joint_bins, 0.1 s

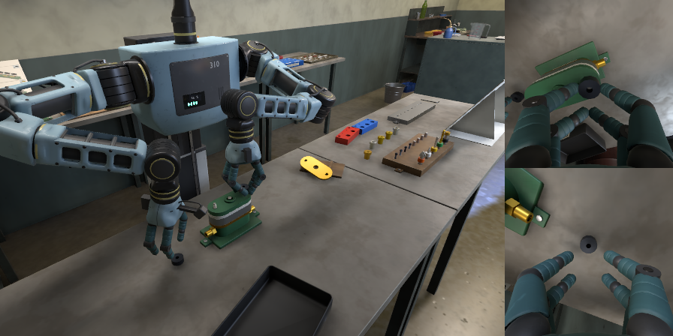R joints 102 76 -123 134 -100 79 -66, 315 -280 61, -10 -7 -99, 56 -83 0, 39, tips 18 -28 131, 19 27 131, -19 26 131, -19 -27 131. L joints 67 9 -79 111 -116 103 162, 340 -58 119, 10 -5 -99, 40 91 0, 25, tips 18 21 131, 19 -20 131, -19 -7 127, -19 7 127. Torso joints 735. Base. Camera 834 -503 554, -63 60 -49, 70 72 -2

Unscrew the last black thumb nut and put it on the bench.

128 128 128 128 128 128 128 89 128 128 128 128 128 128 128 128 128 128 128 128 131 130 126 129 132 121 93 83 128 131 128 128 126 128 128 121 130 128 135 130 128 128 128 128
